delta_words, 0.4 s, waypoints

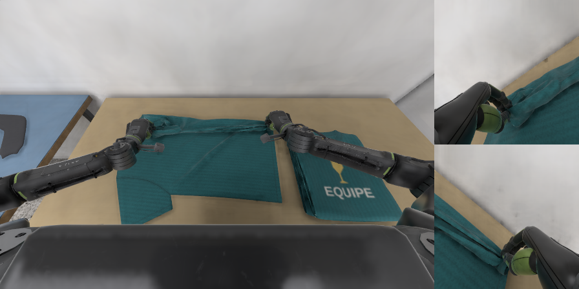R 233 510 429, -2 91 41, -8 -41 91, 0, tips 16 55 119, 21 58 126, 4 56 126, -12 50 122, -28 52 109. L -283 499 383, -5 88 47, 9 47 -88, 0, tips 13 -49 120, 25 -54 125, 4 -57 126, -12 -50 122, -27 -53 110. Base. Head 0 57. Camera 547, 0 84 54, 100 0 0

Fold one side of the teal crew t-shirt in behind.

R left 2 down 6 away 3t503522486i499477489m500488494r500500500l500500500 L right 2 down 7 away 7t507474484i496517491m500511494r500499500l500500500 B500500500 E500500
